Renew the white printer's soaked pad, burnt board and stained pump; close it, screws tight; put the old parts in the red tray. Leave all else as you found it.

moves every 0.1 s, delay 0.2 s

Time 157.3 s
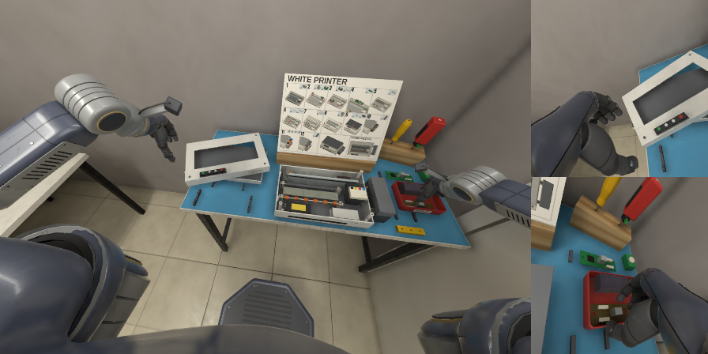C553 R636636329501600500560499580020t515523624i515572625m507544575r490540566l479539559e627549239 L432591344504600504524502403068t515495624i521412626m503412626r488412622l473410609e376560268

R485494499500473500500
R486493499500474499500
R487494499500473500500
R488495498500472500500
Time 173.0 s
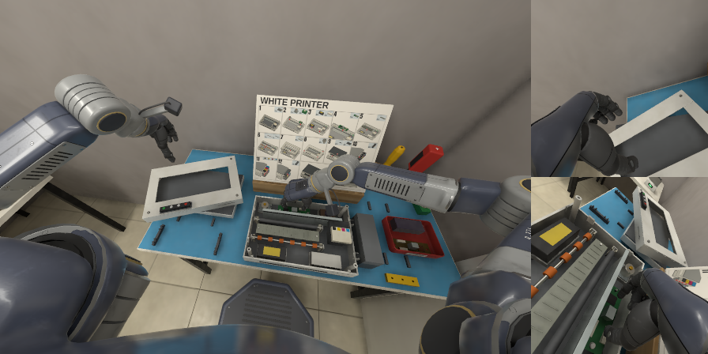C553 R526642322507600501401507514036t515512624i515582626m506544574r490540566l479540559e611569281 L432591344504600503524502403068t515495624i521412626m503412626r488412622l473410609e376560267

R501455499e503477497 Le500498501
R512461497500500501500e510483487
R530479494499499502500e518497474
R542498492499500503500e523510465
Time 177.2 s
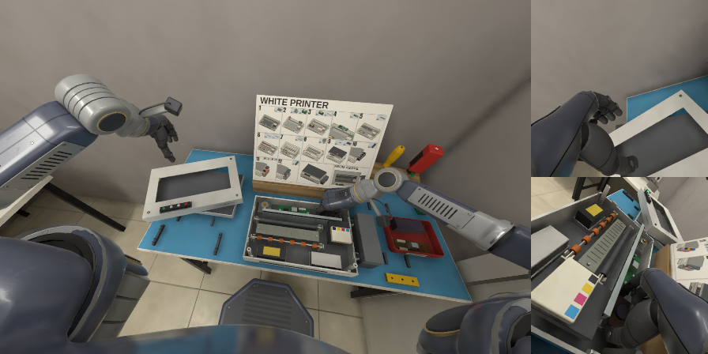C553 R555648317500600499401500513030t515515624i516576625m506544566r490541558l479540553e623578256 L432591344504600503524502403068t515495624i521412626m503412626r488412622l473410609e376560267

R500452499i502476494m500501498r499501499l500501498e504474500
R501450499e504474498
R503451498e503474497
R511465496500507500500r500501499
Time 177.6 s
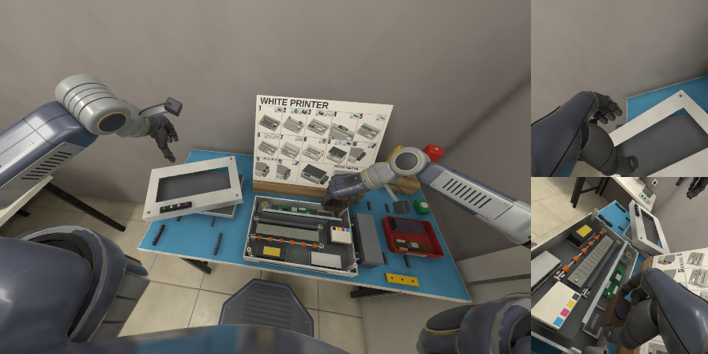C553 R556628317500600500401500513030t515515624i516576625m506545563r490541557l478542551e625568255 L432591344504600504524502403068t515495624i521412626m503412626r488412622l473410609e376560267

R519481495500515501500
R520493494500522501500
R518500495500526500500e504487469
R517503495499528500500
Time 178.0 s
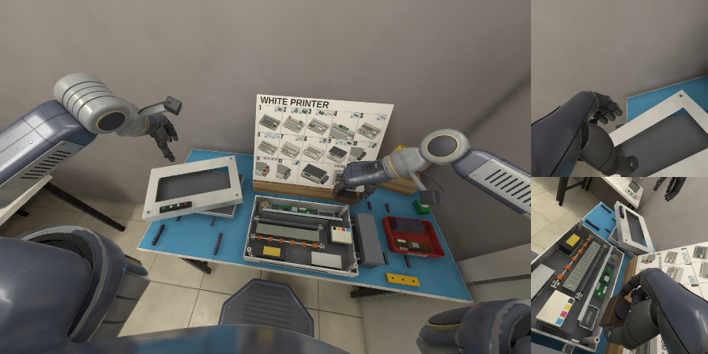C553 R561614316500600500404500528030t515515624i516576625m506545563r490542556l478542551e627559248 L432591344504600503524502403068t515495624i521412626m503412626r488412622l473410609e376560267

R518505495500528500500
R520506494500528500500e499485471
R522507494500528500500e497479475
R523508494500528500500e495476480
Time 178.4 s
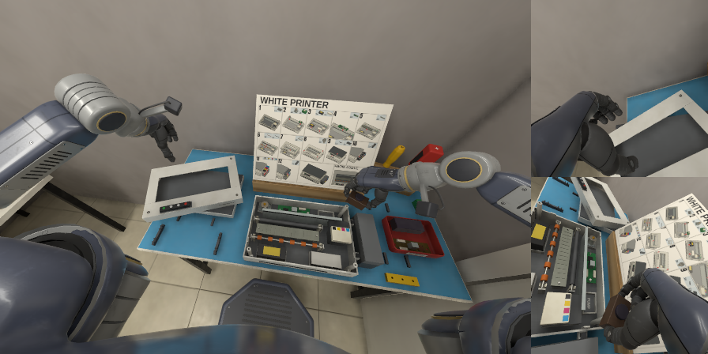C553 R569617314499600500424500565030t515515624i516576625m506545563r490542556l478542550e628554234 L432591344504600503524502403068t515495624i521412626m503412626r488412622l473410609e376560268

R523509493500528500500e494476483
R523509493500528499500e494478487
R524508493500528499500e495488489
R525509493500529500500e498501487
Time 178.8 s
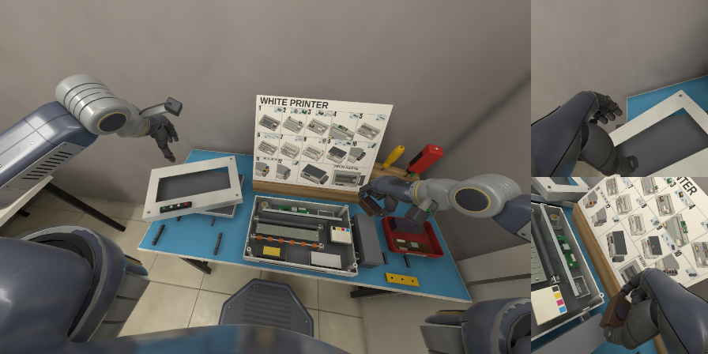C553 R579621312499600499459500591030t515515624i516576625m506545563r490542556l478542550e626544224 L432591344504600503524502403068t515495624i521412626m503412626r488412622l473410609e376560268

R526510493500529500500
R526509493501529500500
R525508494501529500500
R523508494500528500500
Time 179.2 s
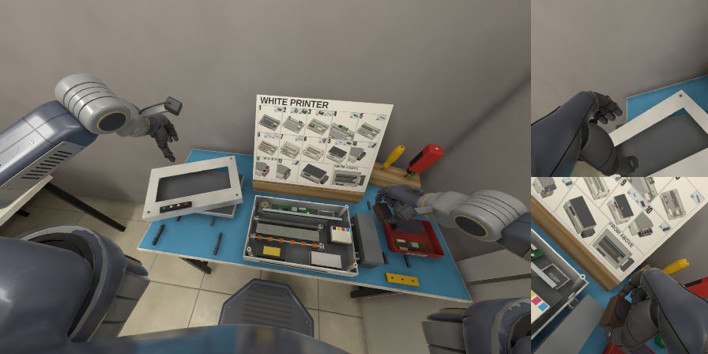C553 R590625309499600499501501600030t515515624i516576625m506545563r490542556l478542550e625544218 L432591344504600503524502403068t515495624i521412626m503412626r488412622l473410609e376560268

R521507495500528499500
R520507495500529499500e503523504
R519507494500529500500e502520508
R520508494499528500500e502518512
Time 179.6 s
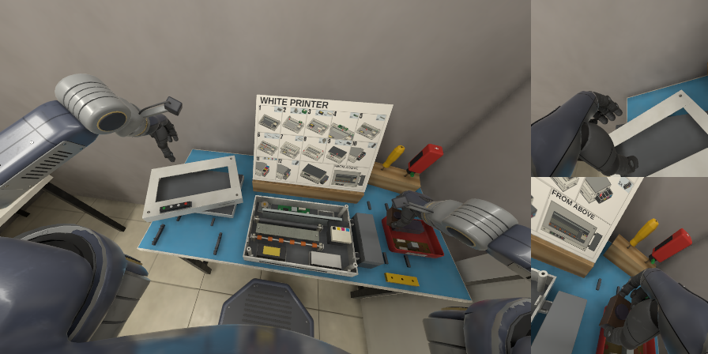C553 R600628307499600501543500590030t515515624i516576625m506545563r490542556l478542550e625556214 L432591344504600504524502403068t515495624i521412626m503412626r488412622l473410609e376560268

R520508494499528499500e502519515
R521507494500528499500e501517515
R521508494500528500500e501515515
R521508494500528500500e501514515
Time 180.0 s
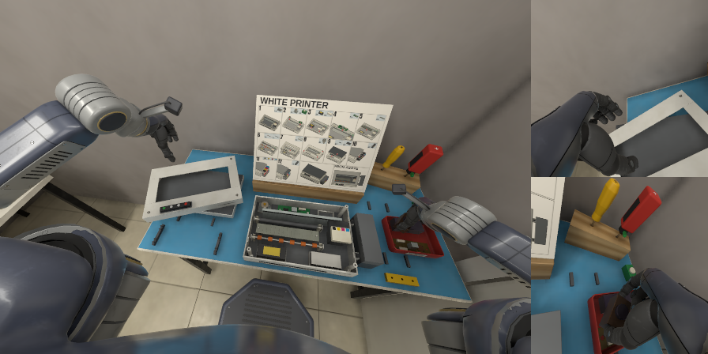C553 R609632304499600500577500564030t515515624i516576625m506545563r490542556l478542550e626565218 L432591344504600503524502403068t515495624i521412626m503412626r488412622l473410609e376560268

R521508494500528500500e500515516
R522508494499528500500e500514516
R522508494499528500500e499514517
R522508494500528499500e498515515
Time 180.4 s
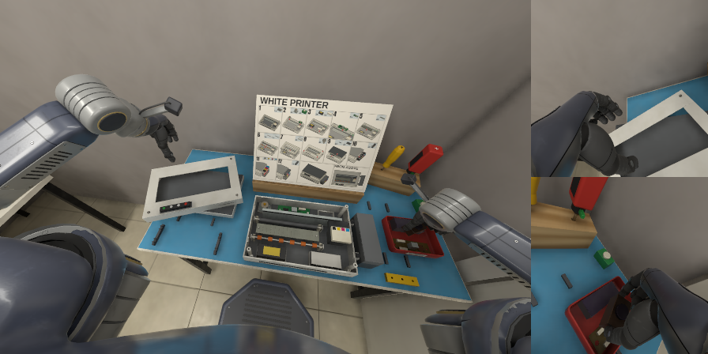C553 R619636302499600501597501526030t515515624i516576625m506545563r490542556l478542550e627571223 L432591344504600504524502403068t515495624i521412626m503412626r488412622l473410609e376560268

R520508494500526499500e498513513
R512505496500516500500
R504501498
hold
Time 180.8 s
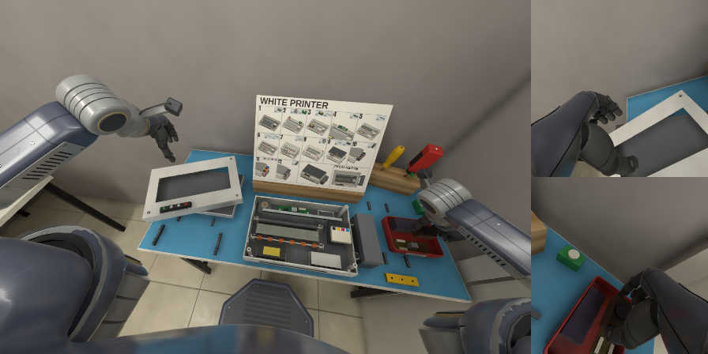C553 R628640300500600501599500486030t515515624i516576625m506545563r490542556l478542550e626578229 L432591344504600504524502403068t515495624i521412626m503412626r488412622l473410609e376560268

hold
hold
R500503499501500501500
R501508499502500501500
R501519499502500501500
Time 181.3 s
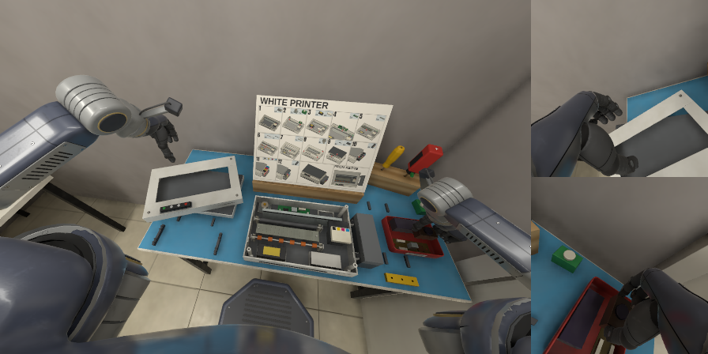C553 R628640300499600501599501485030t515515624i516576625m506545563r490542556l478542550e626578229 L432592344504600504524502403068t515495624i521412626m503412626r488412622l473410609e376560268

R500527499
R500522499e498508502
R500512499
R500504499
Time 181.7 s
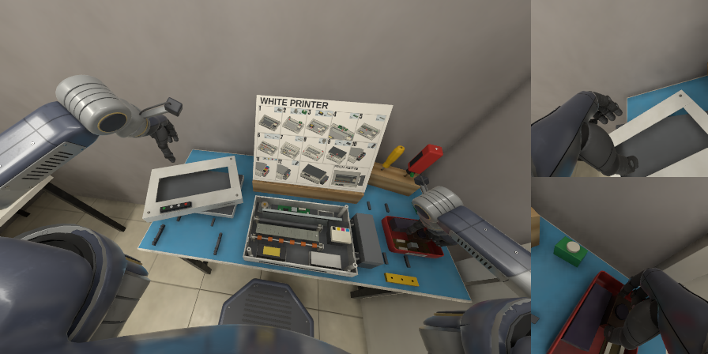C553 R628649300498600503599503485030t515515624i516576625m506545563r490542556l478542550e624583228 L432591344504600504524502403068t515495624i521412626m503412626r488412622l473410609e376560268

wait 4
R499499499
hold
hold
hold
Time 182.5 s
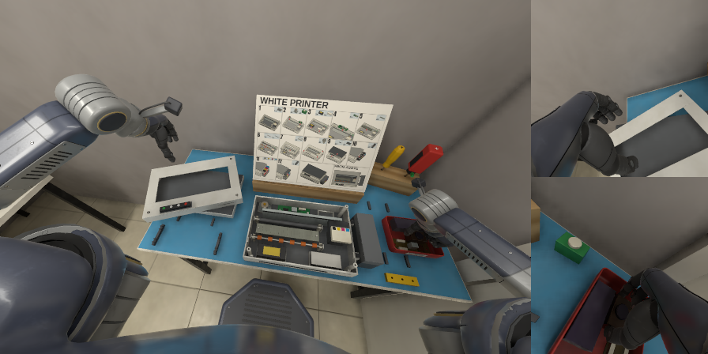C553 R628651300498600503599502485030t515515624i516576625m506545563r490542556l478542550e624583228 L432591344504600503524502403068t515495624i521412626m503412626r488412622l473410609e376560268

Rt501513498i501488498
Rt501500500i500499500
Rt500498500i500501500
Rt500497500i500503500
Rt499497500i500504500
Rt500495500i500506500m500499503r500499502l500499501
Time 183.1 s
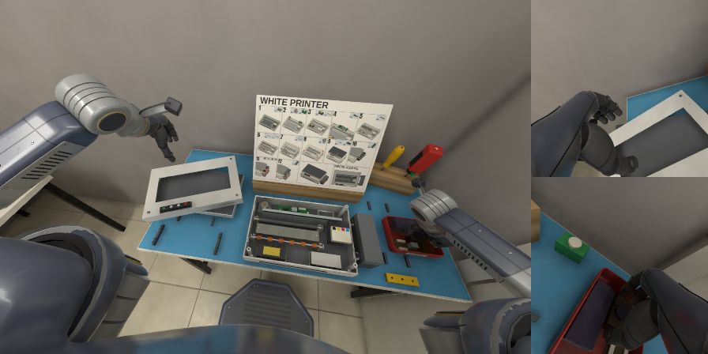C553 R628651300498600503599502485034t515513625i515578625m506545563r490542556l478542550e624583228 L432591344504600504524502403068t515495624i521412626m503412626r488412622l473410609e376560268

Rt500497500m500499507r500497503l501498505
Rm500498507r500498506l500499504
Rm500499507r500499504l501498504
Rm500500505r500500503l500499504
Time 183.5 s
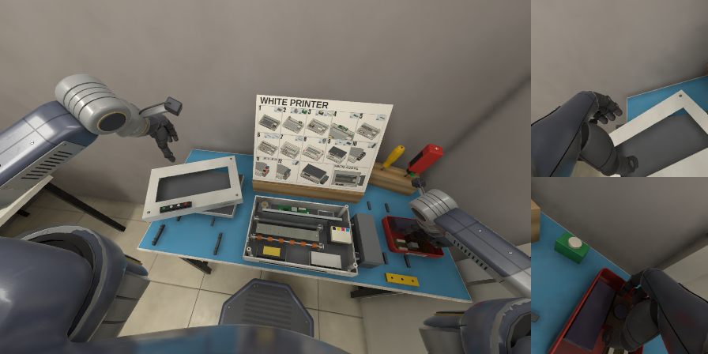C553 R628651300498600503599502485040t515509625i515584625m506544568r490540558l478540553e624583228 L432591344504600504524502403068t515495624i521412626m503412626r488412622l473410609e376560268

Rr500500502l501499504
Rr500500502l500500504
Rr500500502l501500502
Rr500500502l500500501
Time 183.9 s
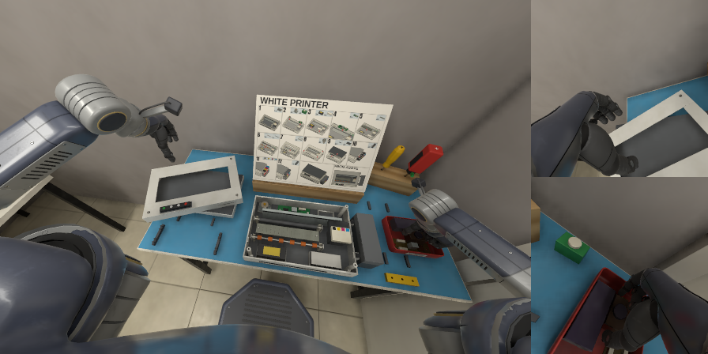C553 R628651300498600503599502485040t515509624i515584625m506543574r490540563l479539558e624583228 L432591344504600504524502403068t515495624i521412626m503412626r488412622l473410609e376560268

Rr500500502
R500496499t500499500i500501500r500500502
R500488499
R502481501500497500500
R505476506500491500500
R508479511500484500500e505480495
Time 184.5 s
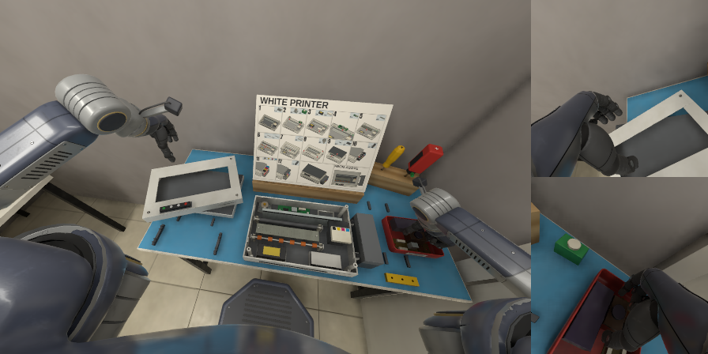C553 R628649300498600503599502485041t515508624i515585625m506544574r490540566l478539559e624582228 L432591344504600503524502403068t515495624i521412626m503412626r488412622l473410609e376560268

R510488514500477499500e504481492
R512494516500473499500e502485489
R513495516501472500500e501486487
R513496517501472500500
